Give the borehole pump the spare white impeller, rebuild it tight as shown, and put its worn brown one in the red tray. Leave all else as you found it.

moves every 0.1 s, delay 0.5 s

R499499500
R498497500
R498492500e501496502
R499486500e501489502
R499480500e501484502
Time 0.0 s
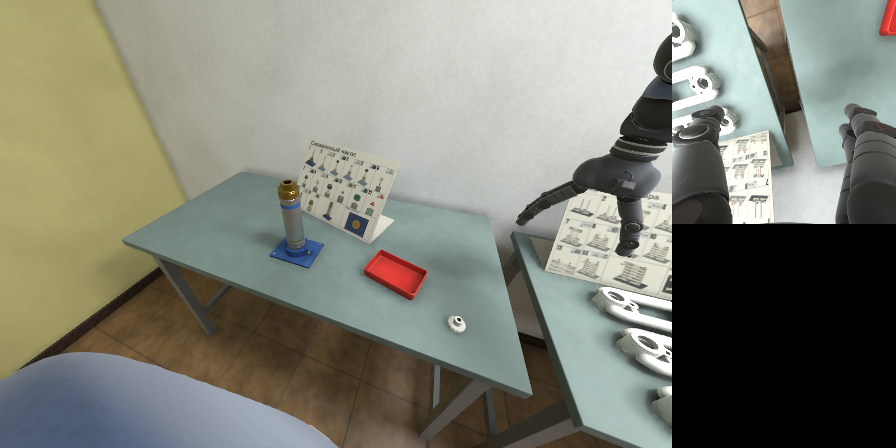C537 R636585353500600500424500565152t500408677i515590678m485590678e645472244 E541537

R498476499e500481501
R498474500e500480501
R499475500e501481502
R499478500e501481502
R498479500e501482502
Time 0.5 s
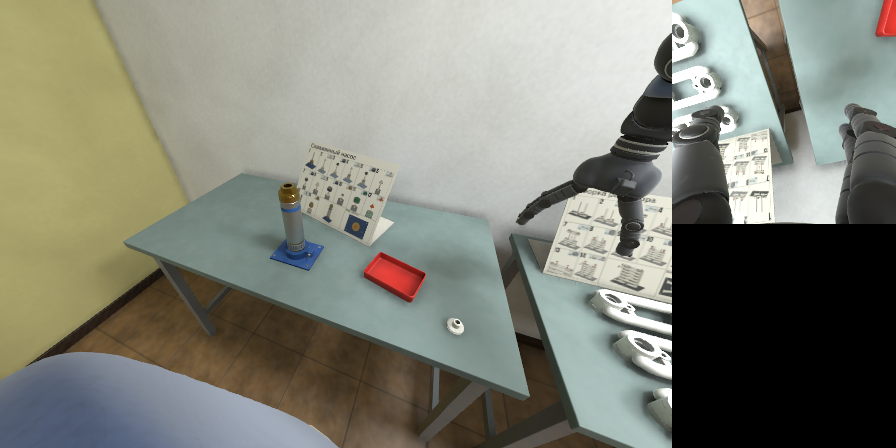C537 R636584353500600500424500565152t500408677i515590678m485590678e645472244 E541537

R498478500e501482502
R499478500e501482502
R499478499e501482502
R498479499e501482502
R498479500e501482502
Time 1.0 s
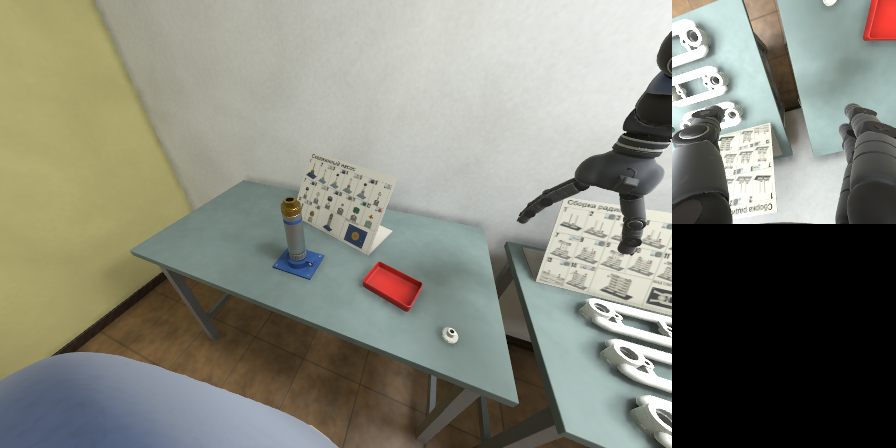C537 R636583353500600500424500565152t500408677i515590678m485590678e645473243 E541537

R498478500e501482502
R498479500e501483502
R499480500e502484502
R499480500e502483502
R498482500e502483503
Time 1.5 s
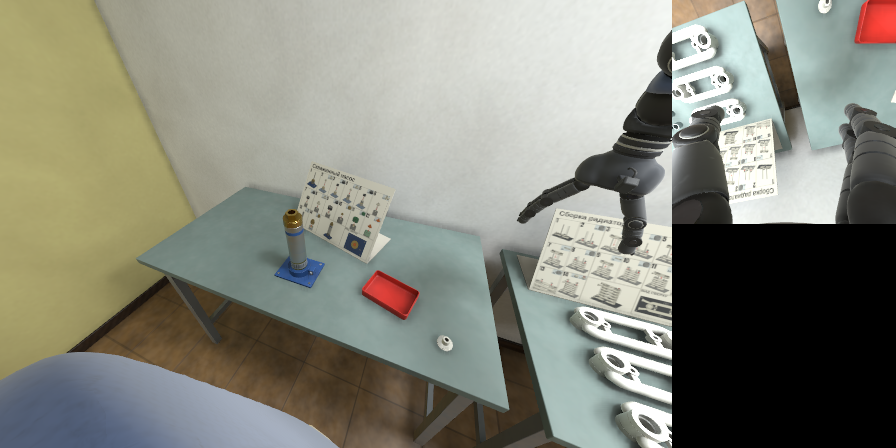C537 R636583353500600500424500565152t500408677i515590678m485590678e645473243 E541537

R498487500e502486503
R498493500e502494502
hold
hold
R499497500
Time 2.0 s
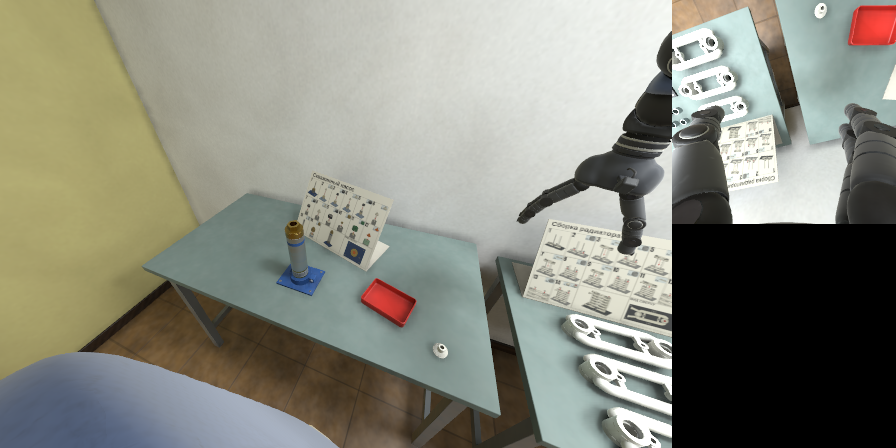C537 R636583353500600500424500565152t500408677i515590678m485590678e645473243 E541537

hold
hold
B498501505
B493503515
B486506528
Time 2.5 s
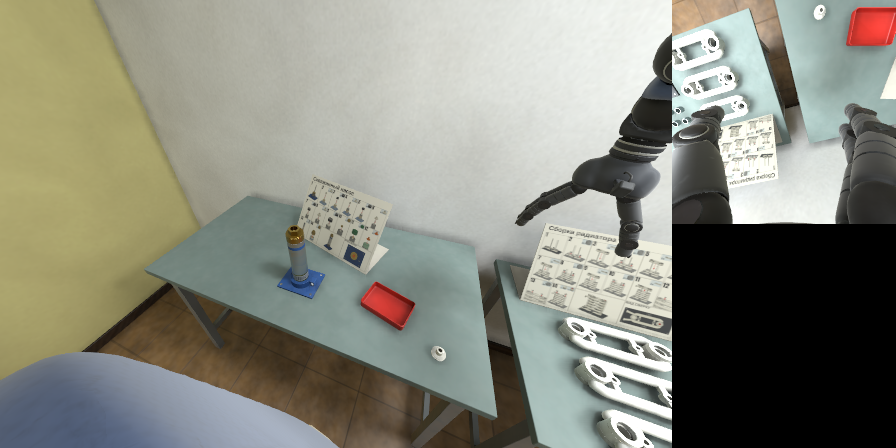C537 R636585353500600500424500565152t500408677i515590678m485590678e645473244 E541537

B479509541
B474511552
B470512561
B466513568
B464514573
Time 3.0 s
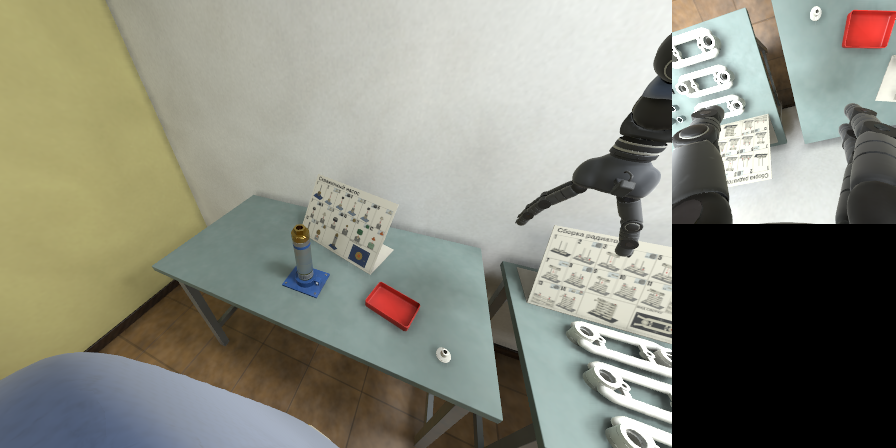C537 R636585353499600500424499565152t500408677i515590678m485590678e645472242 E541537

B464514573
B464514573
B466514569
B469513561
B473511552
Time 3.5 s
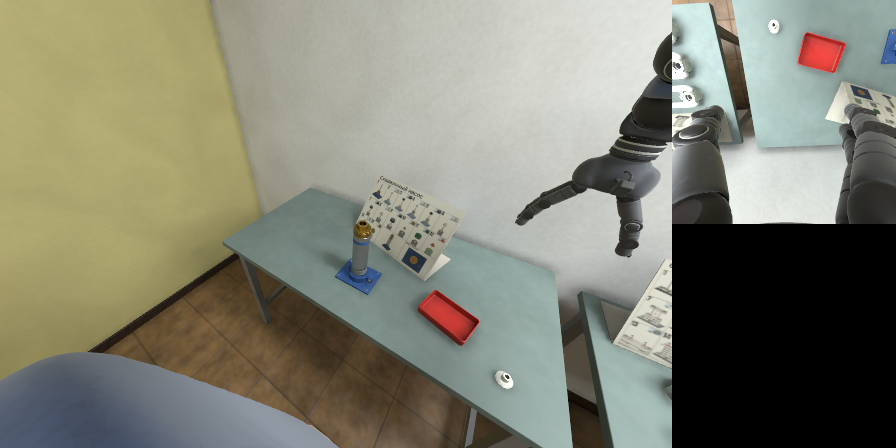C537 R636585352500600500424500565152t500408677i515590678m485590678e647472240 E541537

B480508541
R500499499 B486506529
B493503515
hold
hold
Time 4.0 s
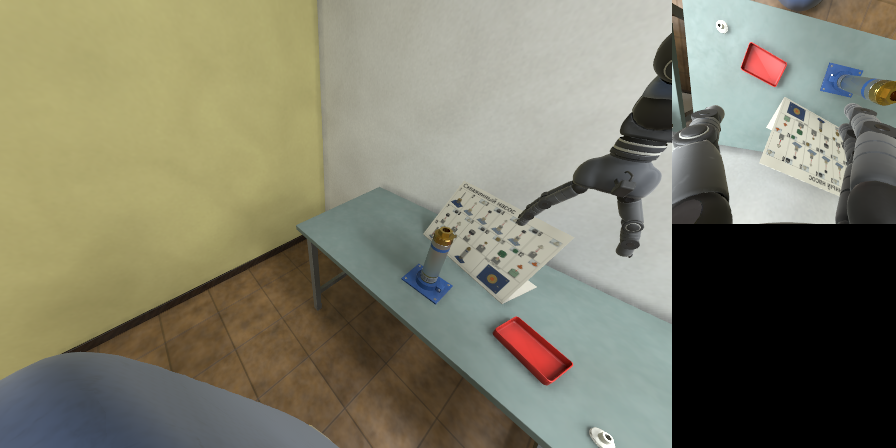C537 R637585352500600500424500565152t500408677i515590678m485590678e648472241 E541537

hold
hold
hold
hold
hold
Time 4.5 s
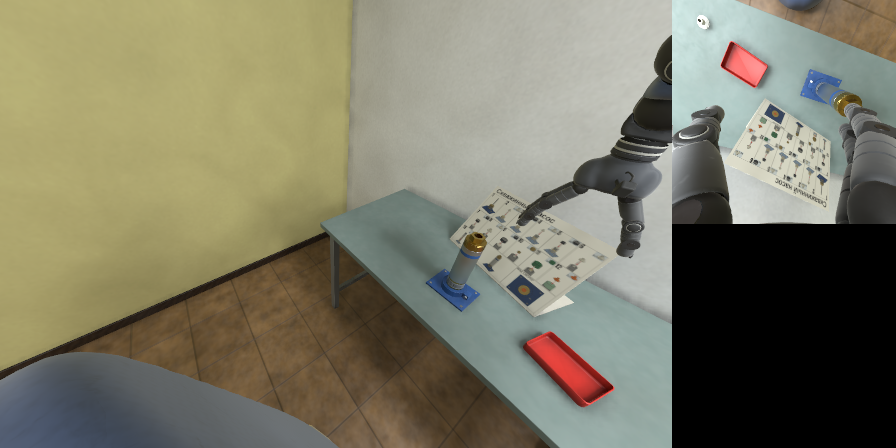C537 R637585353500600500424500565152t500408677i515590678m485590678e646472244 E541537

hold
E491501
E468502
E436504
E402507
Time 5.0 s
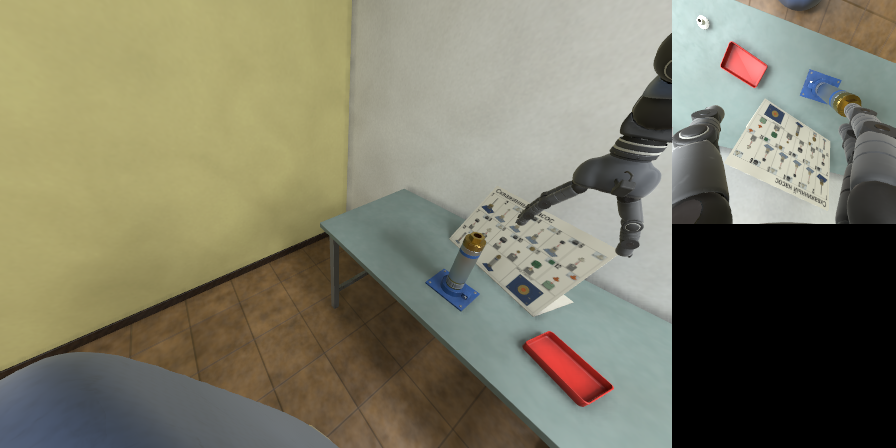C537 R636585353500600500424500565152t500408677i515590678m485590678e645472244 E541537

E377509
E364510
E366509
E380508
E407507
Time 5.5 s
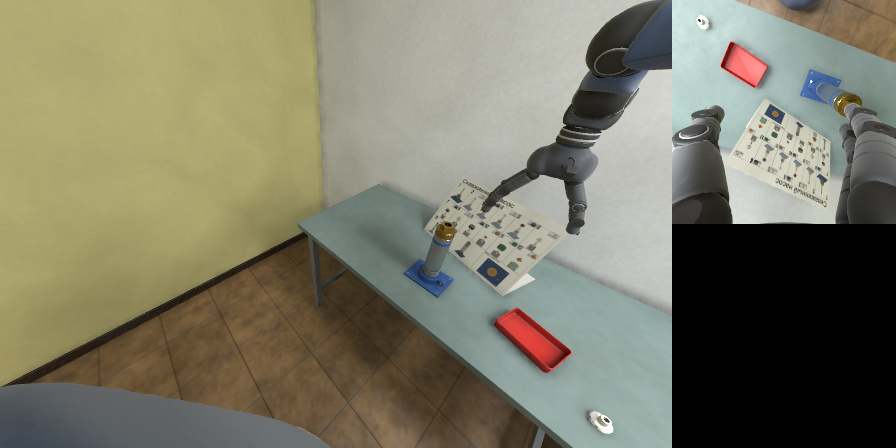C538 R614584373500600500415500552152t500408677i515590678m485590678e641472267 E532538

E443504
hold
hold
hold
hold
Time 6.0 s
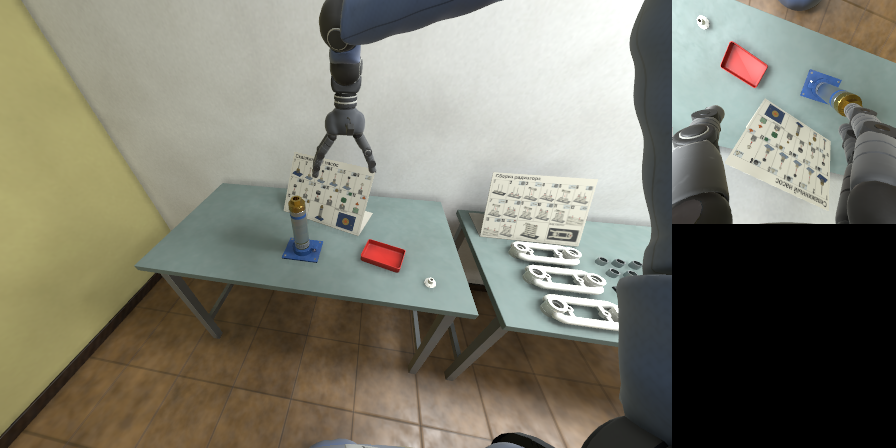C541 R495583413500600500401500486152t500408677i515590678m485590678e583471348 E492540

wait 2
R488500496t500503500i500497500m500497500
R475503494t500512500i500489500m500489500
R462506492i500489500m500489500
R453508491t500510499i500490499m500490499e459507506
R448511489t500508499i500490499m500490499e454509505
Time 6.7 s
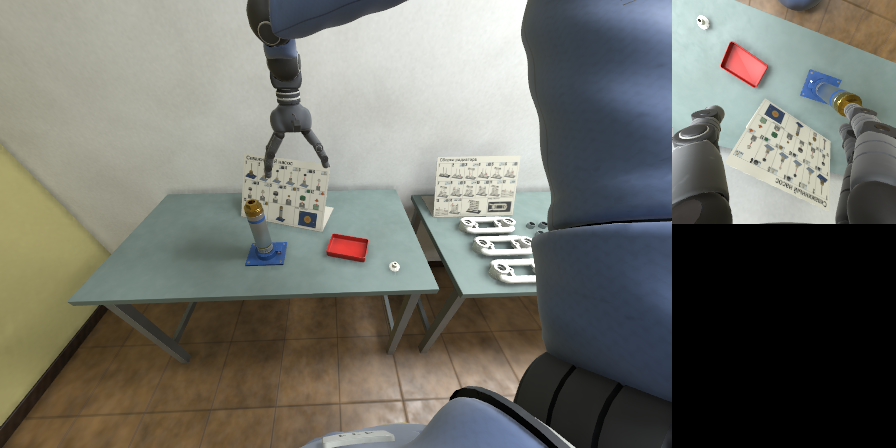C541 R468583410500600500404500472152t500408677i515590678m485590678e565471359 E484541

R449512489t500507500i500489500m500489500e455512506
R452516490t500506500i500488500m500488500e457516507
R455521491t500506500i500488500m500488500e460519507
R468523493t500507500i500488500m500488500
R482520495t500508500i500488500m500488500
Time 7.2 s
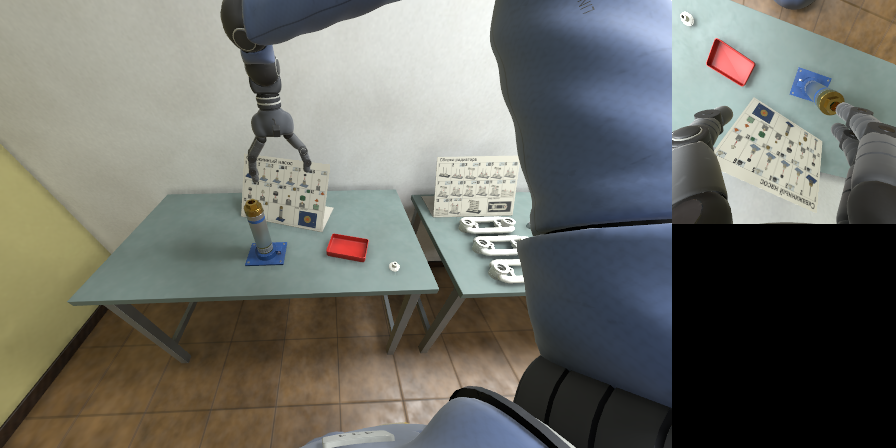C541 R453586408500600500404500472135t500421677i515578678m485578678e551473361 E484541

R493511497t500508500i500488500m500488500
Rt500509500i500488500m500488500
Rt500509500i500495500m500495500
Rt500510500i500495500m500495500
Rt500509500
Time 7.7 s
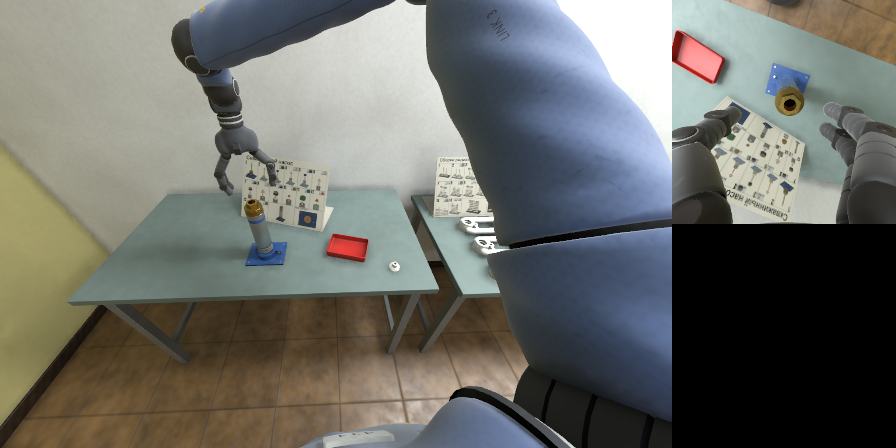C541 R430596403501600500404500472106t500432677i515560678m485560678e530480363 E484541

Rt500499500i500499500m500499500
Rt500508499i500492499m500492499
Rt500504500i500499500m500499500
Rt500505500
Rt500502500
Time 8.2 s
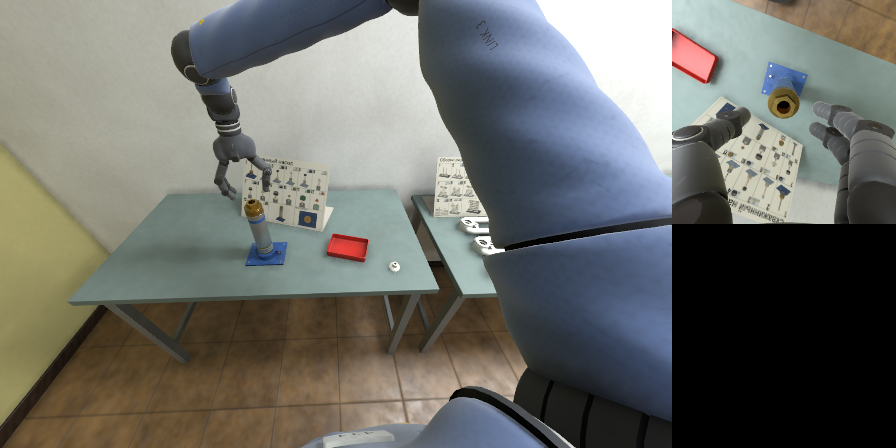C541 R428600403500600500404500472079t500445677i515546678m485546678e529482365 E484541

R499498498i500502500m500502500
R498497497t500501500
hold
hold
hold
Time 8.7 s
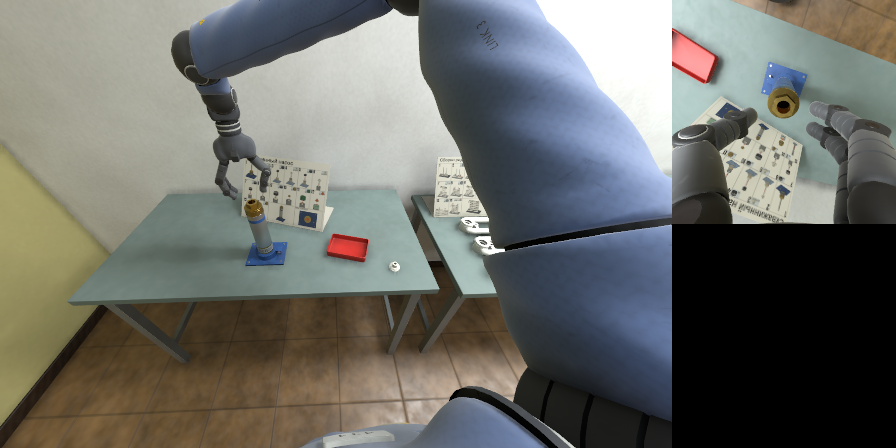C541 R428600403500600500404500472067t500453676i515543678m485543678e529482365 E484541

R500505499500508499500
R500511499500518499500
R500513499500525500500
R501514499501530500500e502520512
R500518498501532500500e501521512
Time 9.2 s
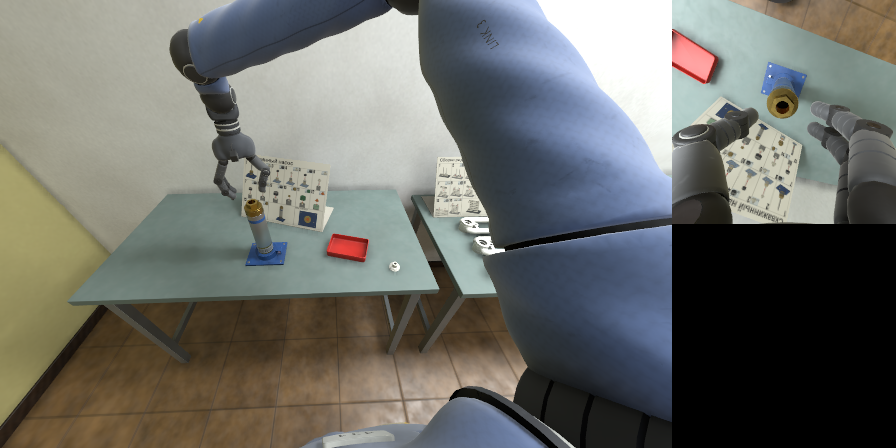C541 R427599402500600500404500472067t500454676i515544678m485544678e529482364 E484541

R499523498500532500500e500525513
R499525498500533500500
R500525499500533500500
R500520499501533500500
R500515499501532500500e500521509
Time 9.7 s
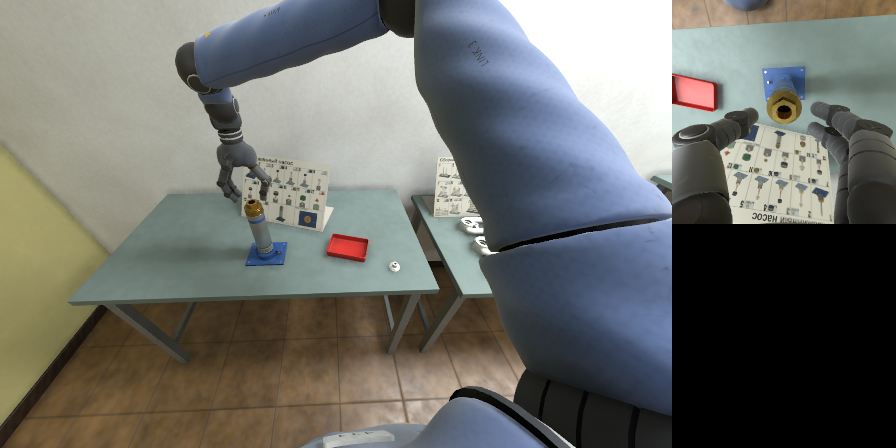C541 R428606402500600500401500513067t500454676i515544678m485544678e529489368 E484541

R499513498500527500500
R499511498500520500500
R499506499500511500500
hold
hold
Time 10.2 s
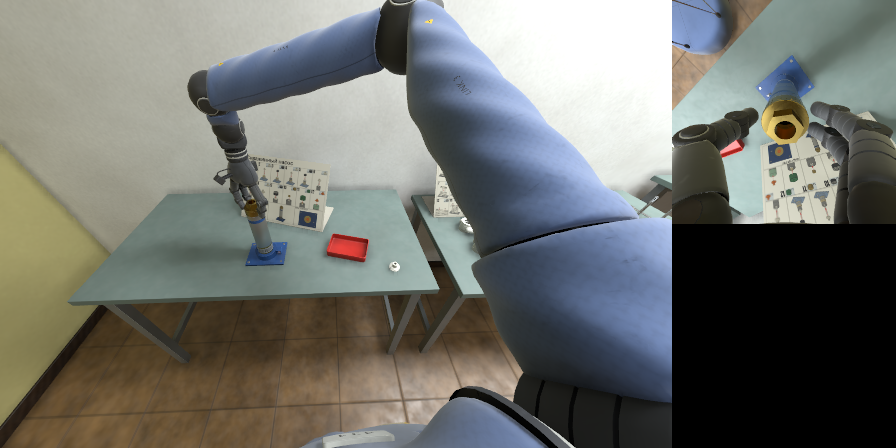C541 R428619402500600500428500569067t500454676i515544678m485544678e531502375 E484541

hold
hold
hold
R500500498t500505500i500495500m500495500
R500501497501499500500
Rt500505500i500495500m500495500
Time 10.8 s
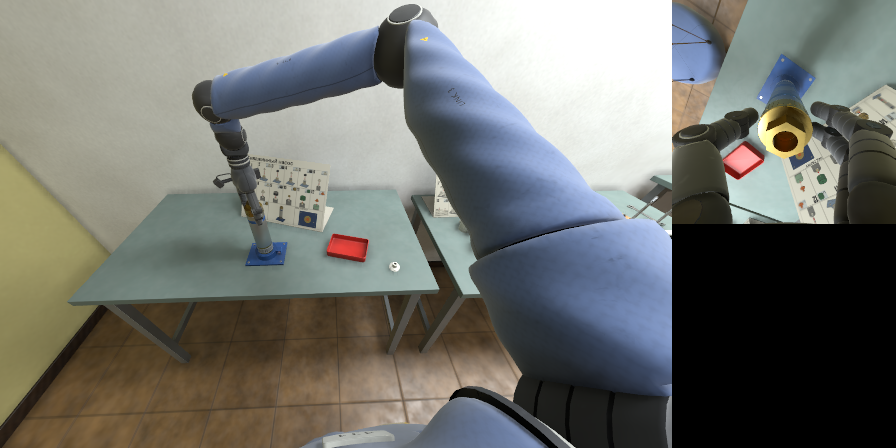C541 R428623402500600500447500585067t500454676i515544678m485544678e531508378 E484541

Rt500505500i500495500m500495500
Rt500505500i500495500m500495500
Rt500505500i500495500m500501500
Rt500505500i500501500m500501500
R500499498500497500500t500511497i500491498m500490498
R500499499500479500500t500523492i500481495m500479495e496494497
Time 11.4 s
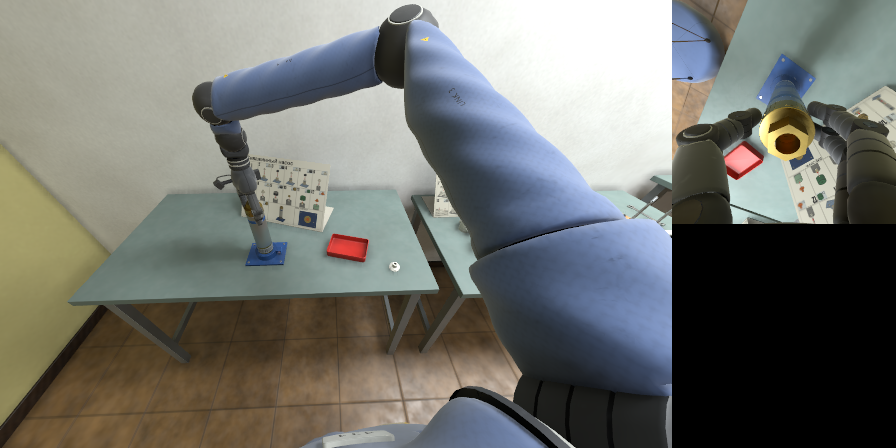C541 R428624402500600501446499584058t500459676i515539678m485540678e531508378 E484541

R500499499500461500500t500532487i500471492m500471492
R499498499500452500500e492486493
R499498499500450499500t500532488i500472492m500472492
R499498499500451499500e490485492
R499498499499450500500
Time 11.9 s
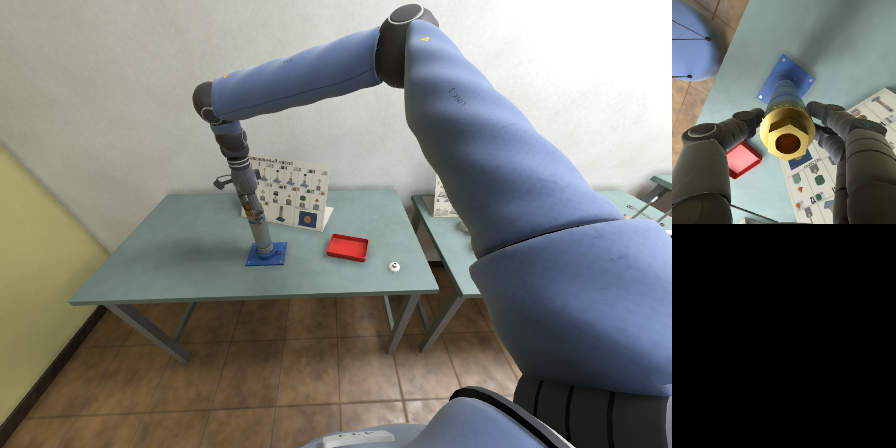C541 R428624402500600500442499581051t500465676i515538678m485538678e531508378 E484541

R498498499499450500500e490484490
R498498498500449500500
R498498498500449500500e487483488
R498498498500449500500
R498498498500449500500
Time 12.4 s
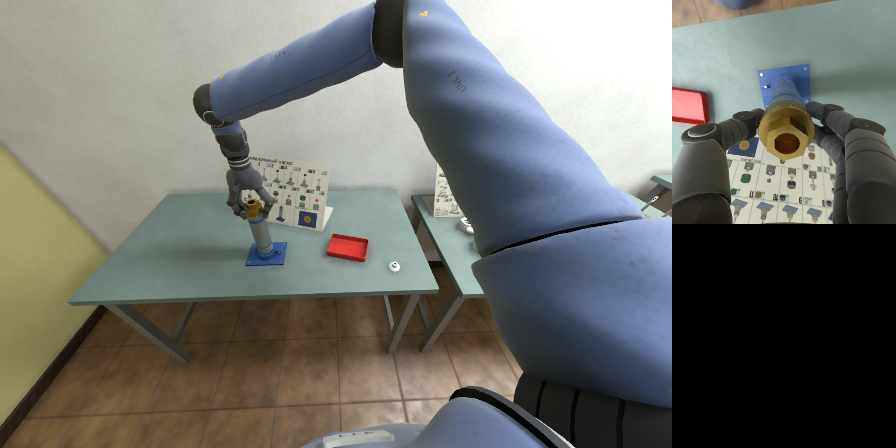C541 R428624402500600501400500505049t500465676i515536678m485536678e528500374 E484541

R497498498500448500500e484484487
R497498497500449500500
R497498497500449500500e483484485
R498498497500464500500t500534488m500475493
R498498497500485500500
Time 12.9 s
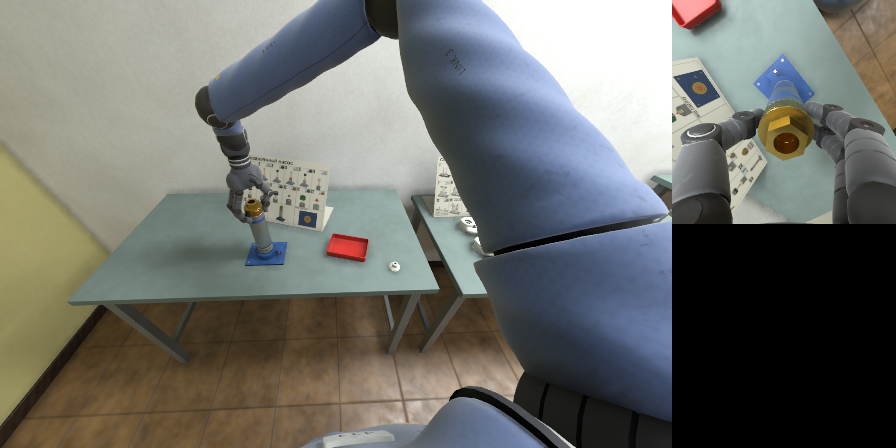C541 R428623403500600500440500420048t500465676i515535678m485536678e524489367 E484541

hold
hold
hold
R499499498500500500500
hold
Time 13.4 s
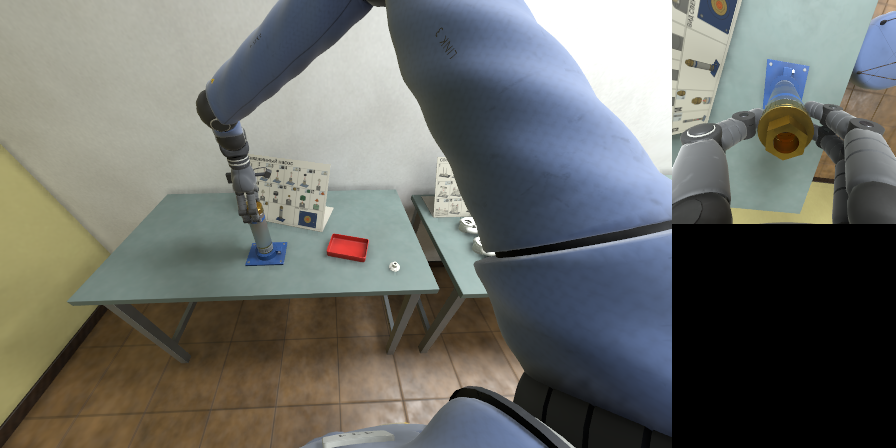C541 R428623403500600500516500401048t500464676i515535678m485535678e517480360 E484541

hold
hold
R498498498500501500500t500526492i500480495m500481495e500507504
R498498497500502500500t500509498i500493499m500493499e502509507
R498498497500502500500t500499500i500501500m500501500e501508506
R498498498500505500500t500498500i500502500m500502500
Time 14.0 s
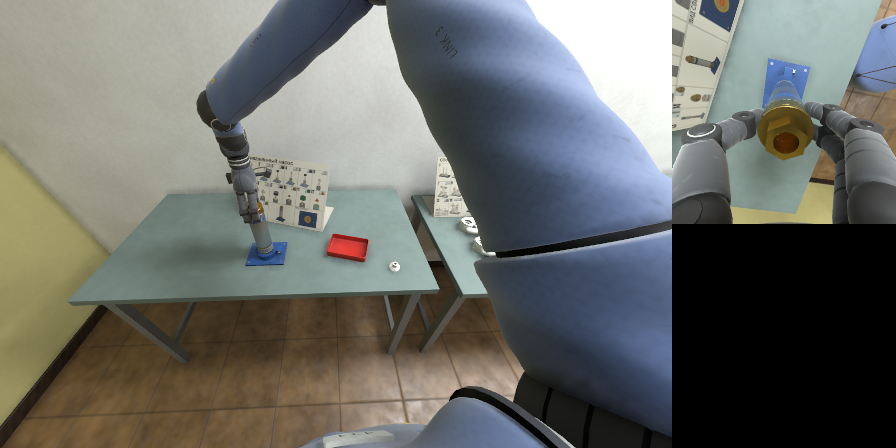C541 R428623403500600500517500402048t500464676i515535678m485535678e517480360 E484541

R498498498500523500500t500498500i500503500m500503500
R500498498500542500500t500497500i500504500m500504500
R501498499500550500500t500496500i500504500e510520515
R501498499500551500500t500497500
R500499498500551500500t500498500
R500499498500551499500m500501500e507522513
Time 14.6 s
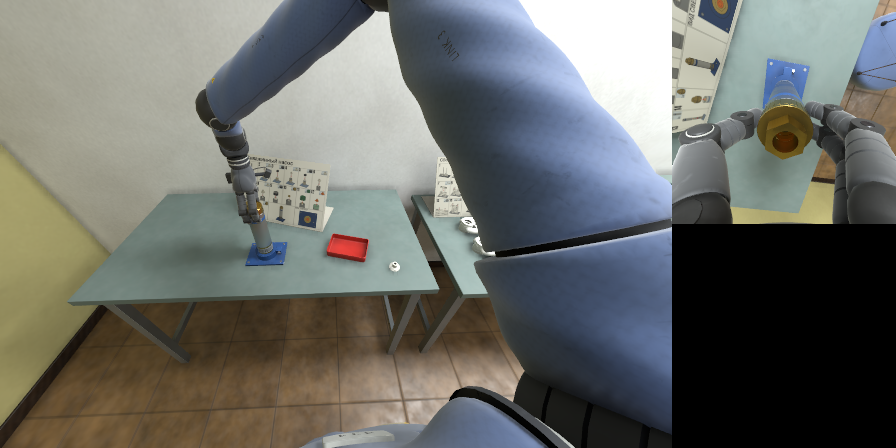C541 R428623403500600500514500401053t500461676i515537678m485537678e518481361 E484541

R499499498500551499500
R499499497500551499500e504520510
R500499498501550500500
R500499498501549500500e504519510
R500499498500548500500
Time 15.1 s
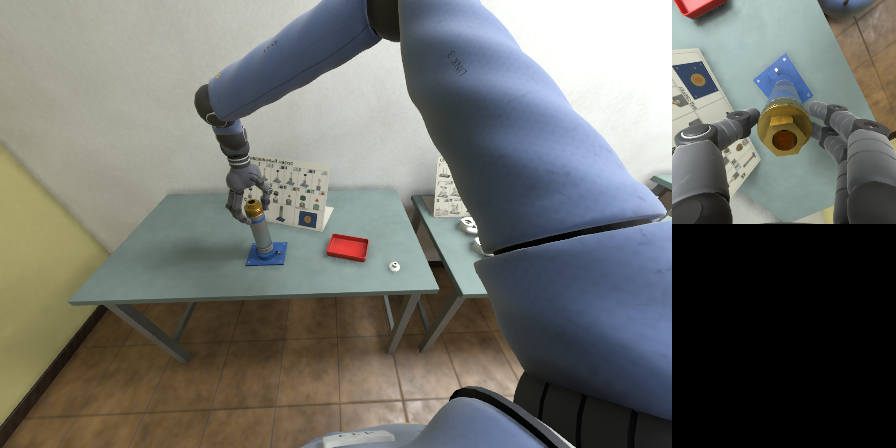C541 R428623403499600500431500427062t500457676i515541678m485541678e526491369 E484541

R499499497500549500500
R499499498500549499500e501519507
R498499498500548499500
R498499498500534500500
R499499498500514500500
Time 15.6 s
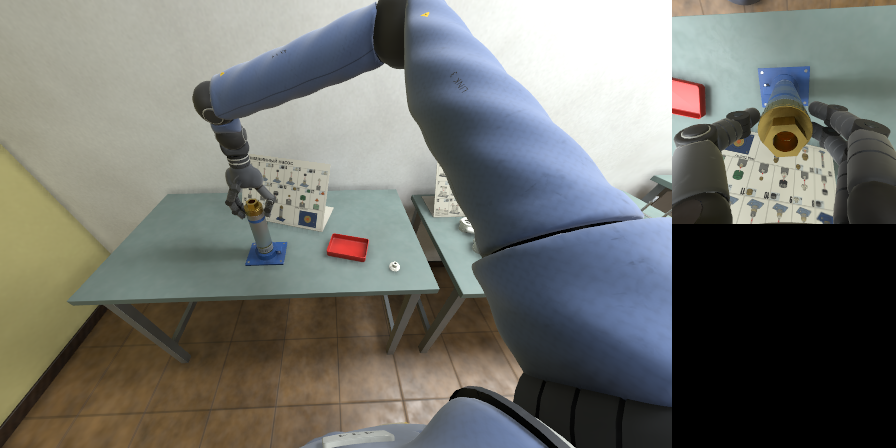C541 R428623402500600501401500515062t500457676i515542678m485541678e529501374 E484541

hold
hold
hold
R500500500t500505500i500495500m500495500e497496498
R501501500501499500500e497493497
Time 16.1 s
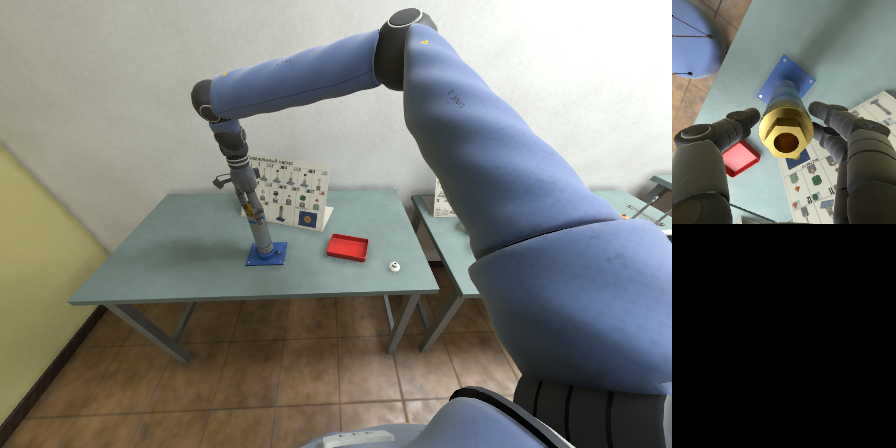C541 R428623402500600500445500584062t500457676i515542678m485541678e531510378 E484541

Rt500505500i500495500m500495500e498496498
R499499498500499500500t500505500i500495500m500500501
Rt500505500i500500499m500501500
R500499499500497500500t500501500i500499500m500499500
R500499499500479500500t500512497i500489498m500488498
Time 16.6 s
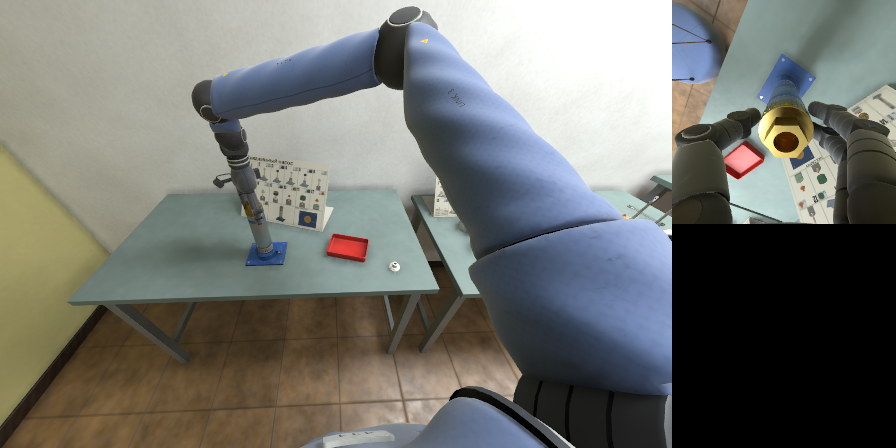C541 R428623402500600500447500585058t500459676i515540678m485539678e531509378 E484541

R500499499500460500500t500524492i500479495m500478495e495489495
R499499499500453500500t500533487i500472492m500472492
R499498499500452500500m500474492e492484492
R499498499500450500500t500534487i500472492m500473492
R499498499500449500500e491484491
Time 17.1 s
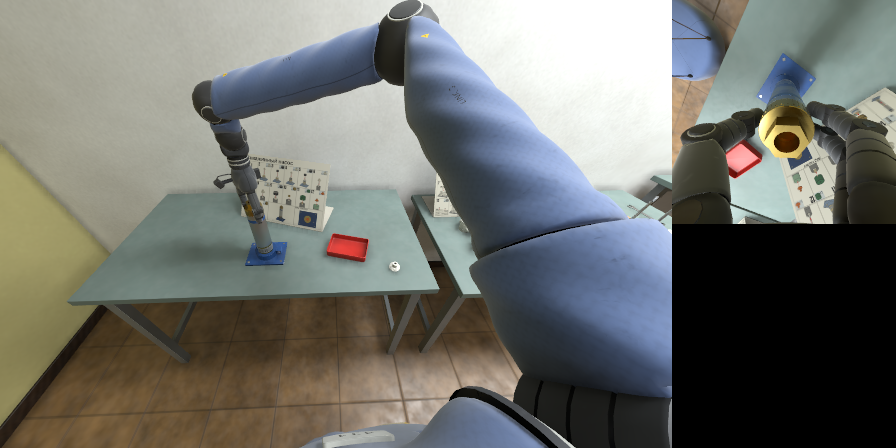C541 R428623402500600500441500581053t500463677i515539678m485538678e531507377 E484541

R499498499500449500500
R499498499500449499500e488483489
R499498499500448499500
R498498498500449500500e487483488
R499498498500450500500
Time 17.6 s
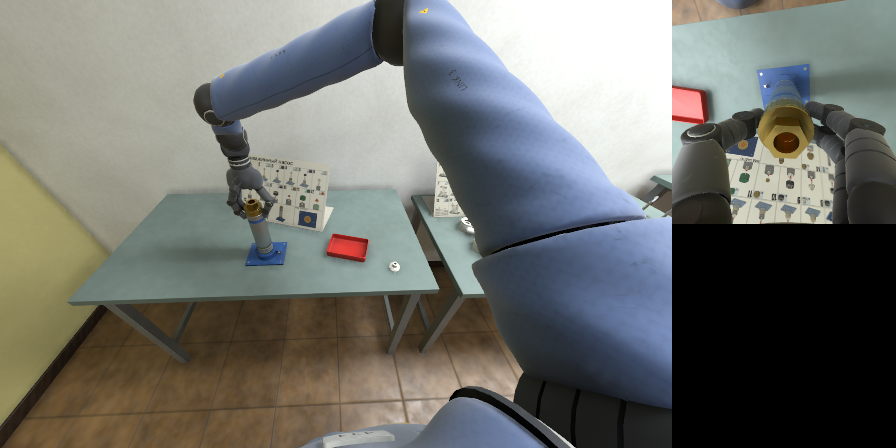C541 R428623403500600500400500493049t500465676i515536678m485536678e528497372 E484541

R499498498500449500500e485484486
R498498498500448500500
R498498498500448500500
R499499498500447500500e482485484
R499499498500447500500
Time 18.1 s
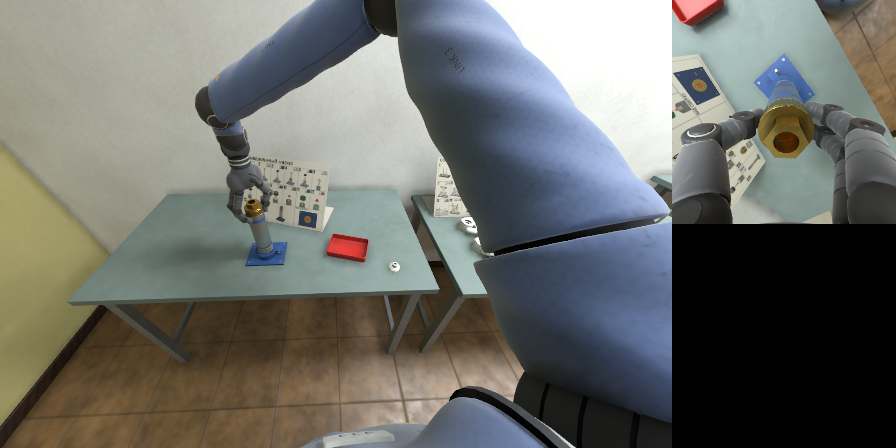C541 R428623403500600500441500419049t500464676i515536678m485535678e523488367 E484541

R499499497500446500500
R499499498500448500500e480487483
R499499498500451500500
R499499498500453500500e486494489
R500499498500452500500e493500496
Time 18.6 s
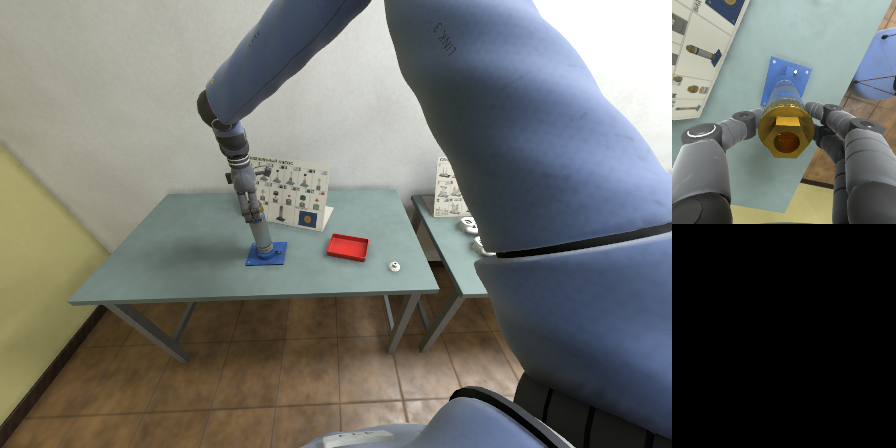C541 R428623403500600500536500407049t500465676i515536678m485535678e516478358 E484541

R500499498500452500500e497502500
R500499498500453500500e498503502
R500499498500454500500e499504503
R500499498500453500500e499504503
R500499498500453500500e498504502
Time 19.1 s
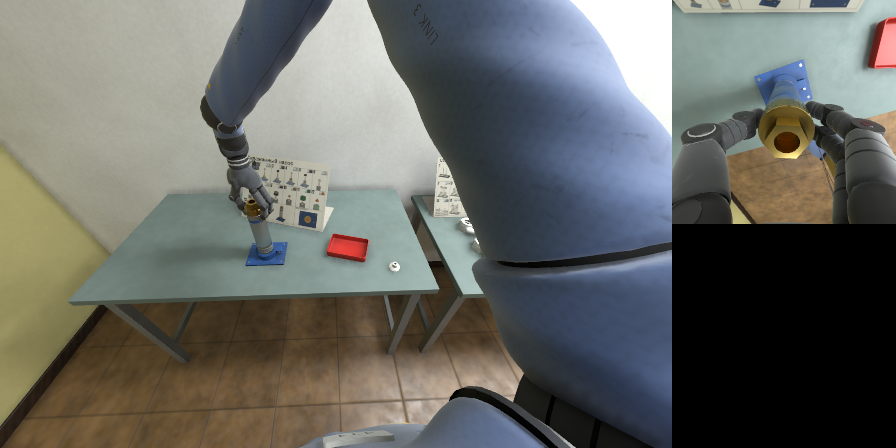C541 R427623403500600500597500476049t500465676i515536678m485535678e507471349 E484541

R500499498500453500500e498504502
R500499498500453500500e499504503
R500499499500453500500e499504503
R500499499500462500500e498504503
R499499499500481500500
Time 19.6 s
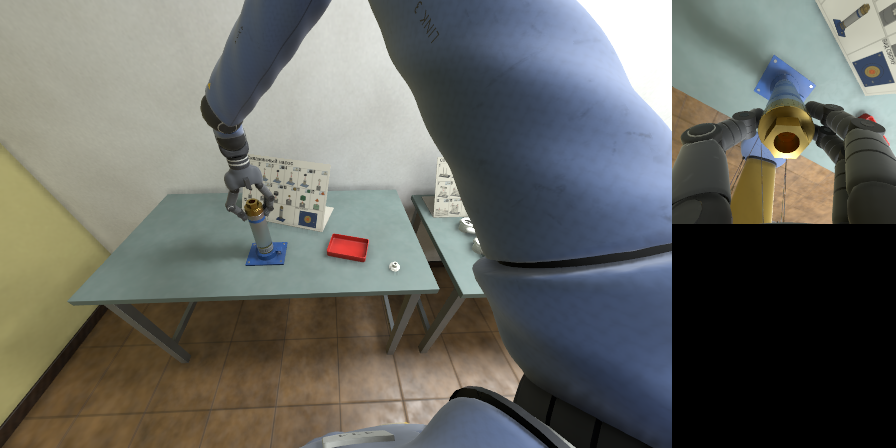C541 R428623402500600500579500562049t500465676i515536678m485535678e507470349 E484541

hold
hold
hold
hold
Rt500519495i500484497m500485497e502506506
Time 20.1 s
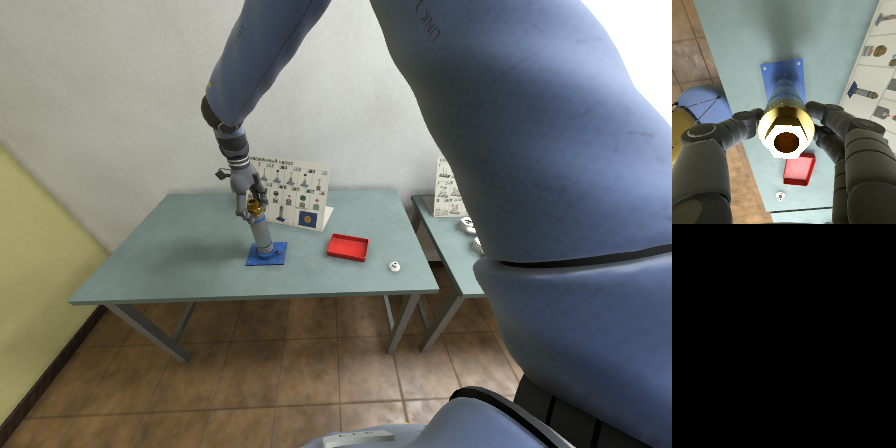C541 R428623402500600500512500599049t500465676i515536678m485535678e507470348 E484541

R499499499500501500500t500502500i500498500m500498500e505508509
R499499499500502500500t500499500i500501500m500501500e505509509
R499499498500505500500t500498500i500502500m500502500e505510510
R499498498500523500500t500497500i500504500m500503500e509513514
R499497498500543500500t500496500i500505500m500504500
R499498499500553500500t500496500m500504500
R499498499500554499500i500501500
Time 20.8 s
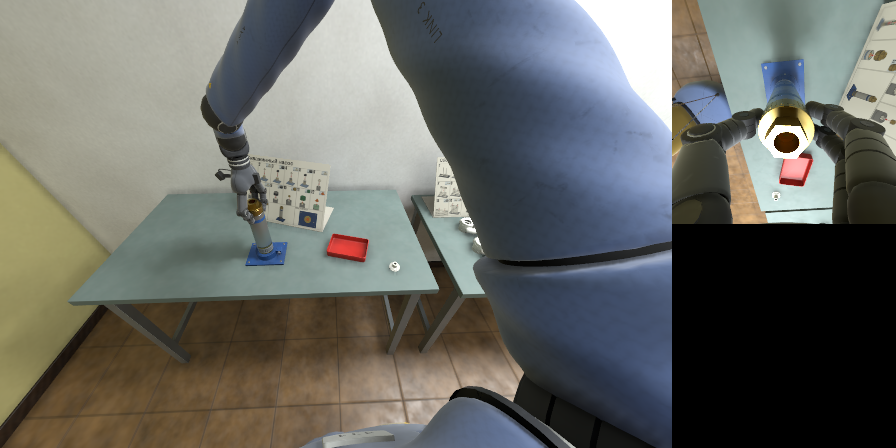C541 R428623402500600500511500599050t500464676i515536678m485536678e508471350 E484541

R499499499500548499500m500501500e505515512
R498499499501543500500t500499500
R499498499501541500500
R500499500500545500500
R499500500500549500500e506521515
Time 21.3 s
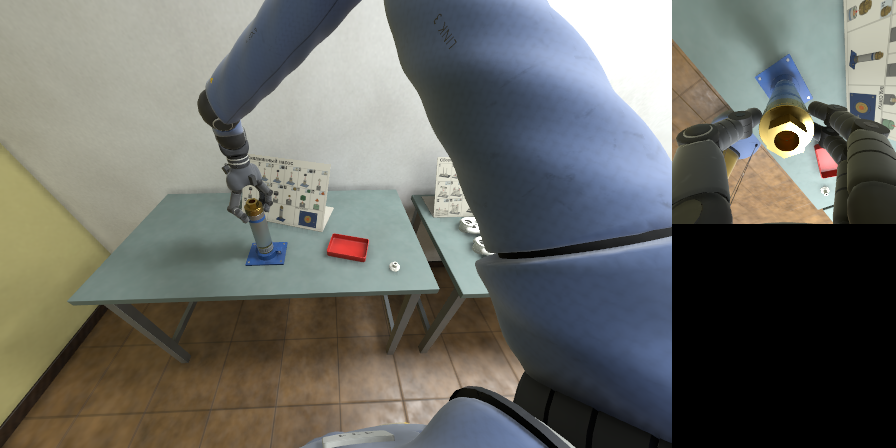C541 R428622402499600500563500578060t500459676i515542678m485541678e516476357 E484541

R499499500500550499500
R499499499500551499500
R500499499501551500500
R501499499501551500500e507520512
R501499499500551500500
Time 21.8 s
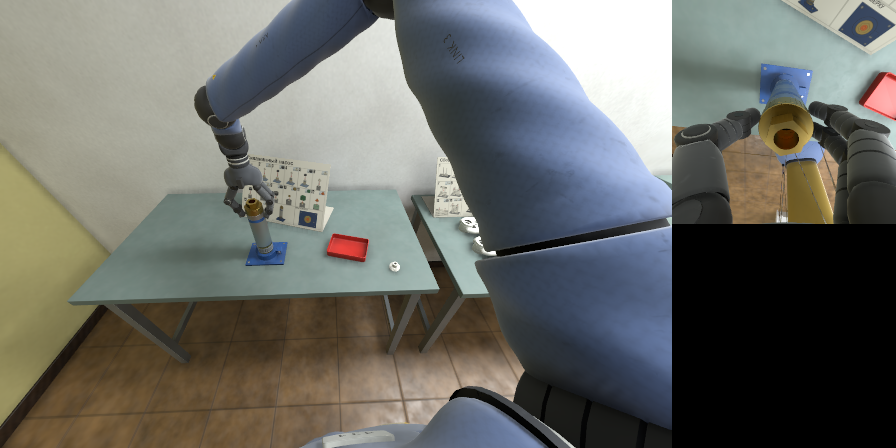C541 R428622403499600500600501502062t500457676i515542678m485542678e522484364 E484541

R500498499500551500500
R500500498500551499500e502522510
R500499499500549499500
R500499498500549500500e502518508
R500499498500549500500
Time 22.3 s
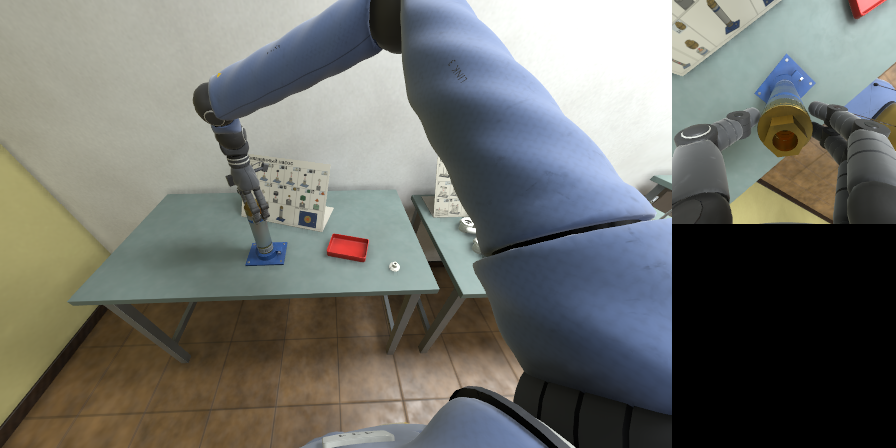C541 R428623403500600501557501418062t500457676i515542678m485542678e527495371 E484541

R500499498500549500500
R500499499500548499500e501518506
R500499498500548499500
R499499497500549500500
R500499498501549500500e501516506
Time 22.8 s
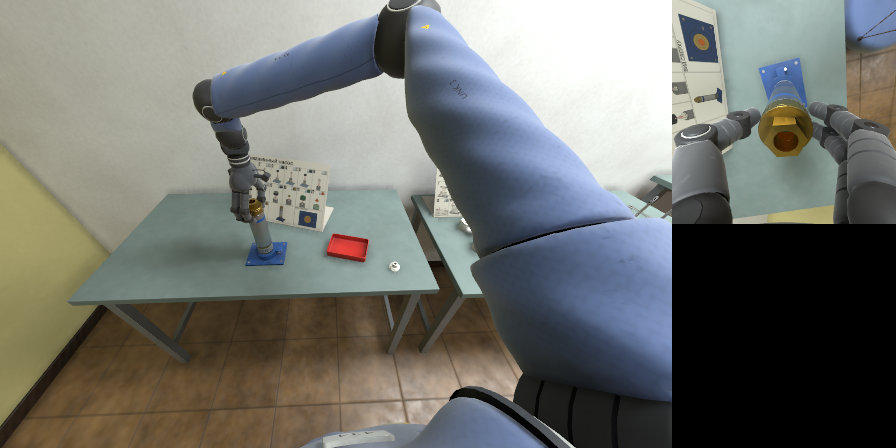C541 R428622403500600500466500406062t500457676i515542678m485542678e531505376 E484541

R500499498500549500500
R499499497500548500500
R499499498500547499500e498513503
R498499498500545499500e497507501
R498499498501543500500e498505501
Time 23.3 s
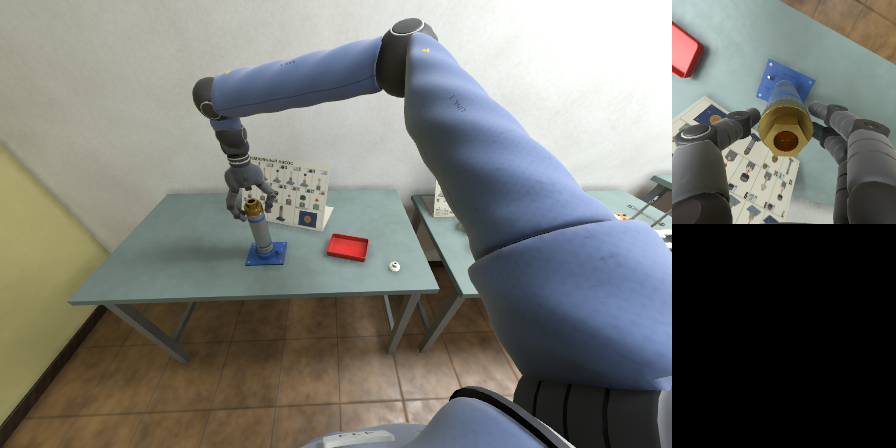C541 R428622403500600500404500471062t500457676i515542678m485542678e533514380 E484541

R499499498501540500500
R500498498500526500500
R499499499500509500500
hold
hold
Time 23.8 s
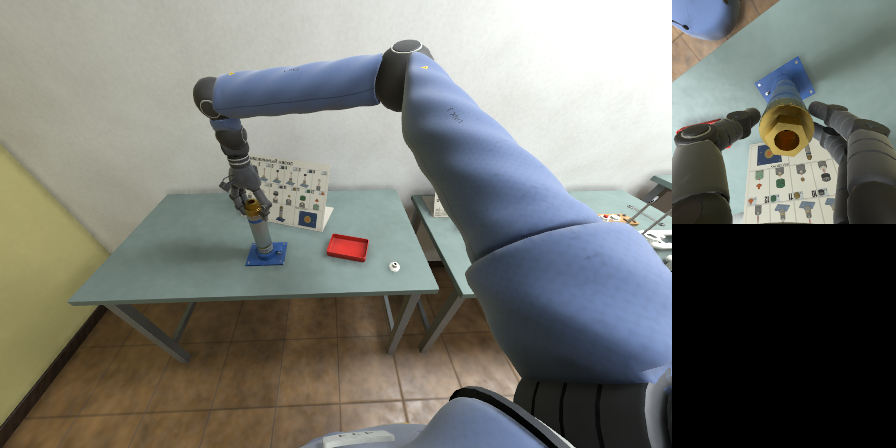C541 R428623402500600500424500564062t500457676i515542678m485542678e533520382 E484541

R500500498500499500500t500503500i500497500m500496500e498494498
R500500498500498500500t500505500i500495500m500495500e498491497
Ri500495500m500495500
Rt500505500i500495500m500495500
Rt500505500i500500499m500500499
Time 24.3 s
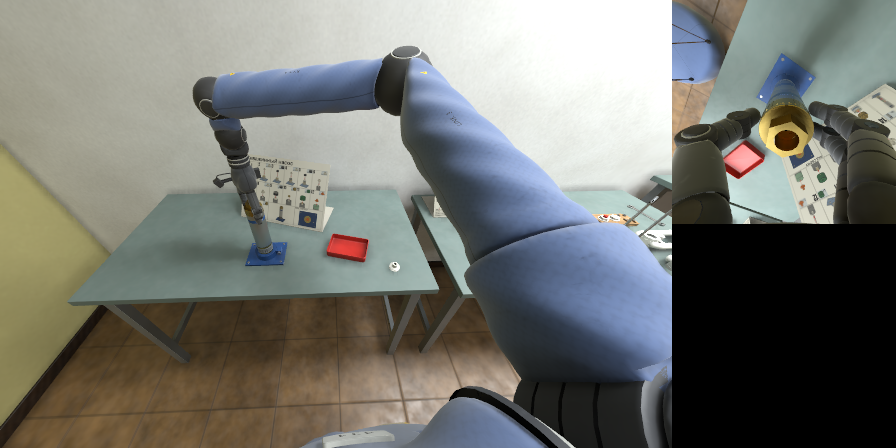C541 R428623402500600500447500585062t500457676i515542678m485542678e533522382 E484541

R500499498500497500500t500505500i500501499e498497499
R500499499500481500500t500511497i500490498m500490498e497488496
R499499499500464500500t500522493i500478495m500478495
R499498499500455500500t500532487i500471492m500471492e496488496
R500498499500452500500
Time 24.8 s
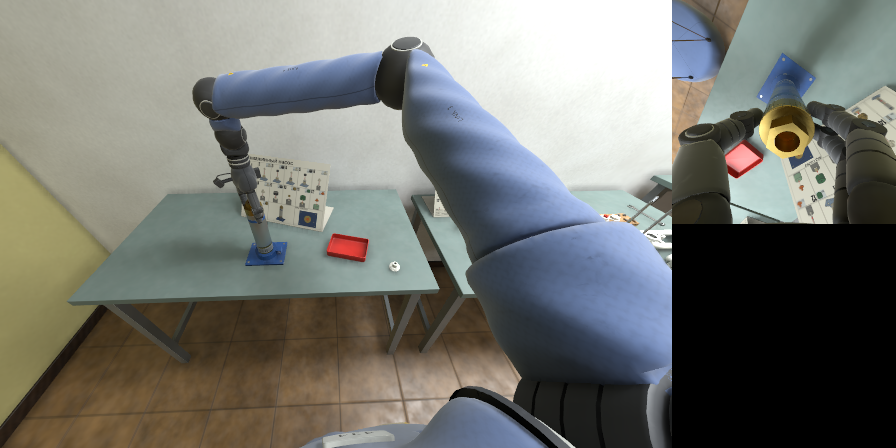C541 R428623402500600500446500584054t500462676i515538678m485538679e533519381 E484541

R500498499500451500500t500533487i500472492m500472492e496487495
R499498499500451500500e494484493
R499498499500451500500
R499498499500451500500
R499498498500451499500e491484492
